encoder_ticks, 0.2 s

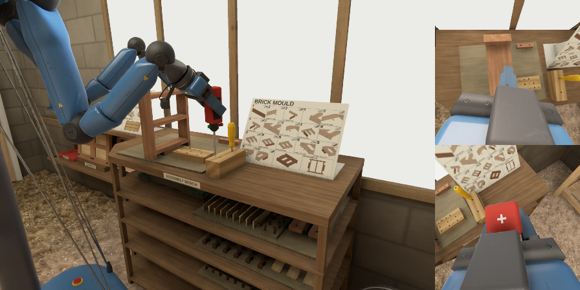R joints 49 2 131 26 -93 -27, 435 -481 307, 70 -14 -70, -20 -98 0, 46. L joints -22 23 111 -13 -94 14, 624 54 343, 66 -2 -75, -2 -100 0, 0. Torso joints 771. Base. Camera -122 -1107 455, 63 71 -30, 74 -67 -3
2608,2071,3535,2344,985,1742,46,1803,2307,3314,1899,976,2212,0,771,0,0,2048

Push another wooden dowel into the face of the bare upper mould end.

2602,2075,3533,2339,984,1746,37,1807,2301,3291,1904,987,2215,0,770,0,0,2048
